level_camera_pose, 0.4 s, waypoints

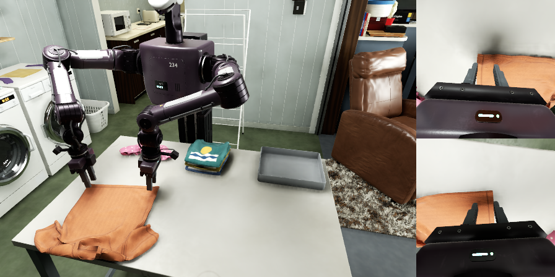R -473 673 827, 11 99 -5, 5 5 100, 36. L -228 672 805, -11 99 -1, -13 -2 -99, 36. Base. Camera 1513, -1 51 86, 100 1 0
R382668457511599495505505600036 L443668451489599499487498401036 B500500500

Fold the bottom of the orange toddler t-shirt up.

R382670458511599498504502600036 L443670453490599502487500401036
